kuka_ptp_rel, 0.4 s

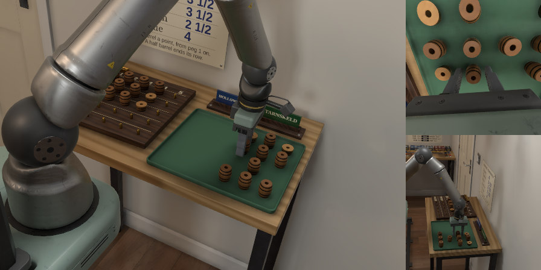R joints 33 37 8 110 -8 33 -112, 475 -219 885, 0 0 -100, -100 -5 0, 46. Torso joints 558. Base. Camera -352 -443 1526, 75 31 -59, 44 -89 9

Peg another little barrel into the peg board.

PTP_REL {A1 0.04, A2 0.06, A3 0.00, A4 0.06, A5 -0.03, A6 -0.11, A7 -0.01}
GRIP(5.6)
